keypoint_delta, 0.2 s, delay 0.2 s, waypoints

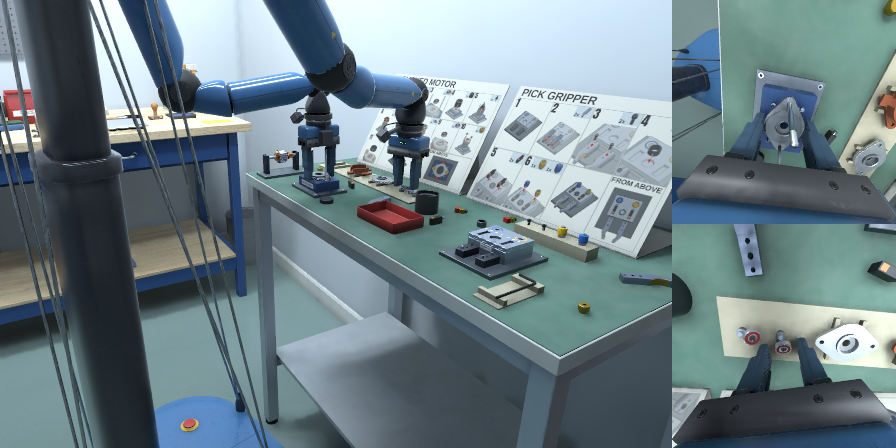R 184 357 1238, 0 100 0, -74 0 67, 38. L -40 335 1250, 1 100 -1, 85 -1 53, 53. Base. Camera 380, 0 36 93, 100 -1 0

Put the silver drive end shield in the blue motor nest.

R499500501485499513519500482 L500499500511500507489501493 B500500500
